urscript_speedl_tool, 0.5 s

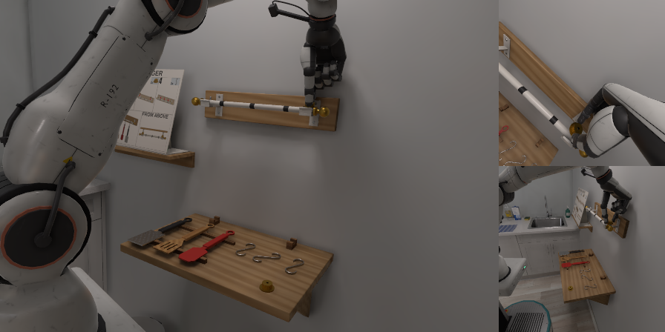R 171 -13 919, 1 100 0, 34 0 94, 14, tips 21 40 177, 23 86 178, 9 63 92, -14 60 82, -31 58 74. Base. Camera 448, 1 20 98, 100 -7 0

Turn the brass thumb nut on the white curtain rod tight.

speedl(in_tool([0.000, 0.000, 0.000, 0.00, 0.00, 0.00]), a=5)
rq_move(255)
set_thumb([-0.032, 0.028, 0.001])
set_index([0.032, -0.026, -0.002])
set_middle([0.000, 0.000, 0.006])
set_ring([0.000, -0.001, 0.006])
set_little([0.001, -0.001, 0.006])
set_base([0.000, 0.000, 0.000])
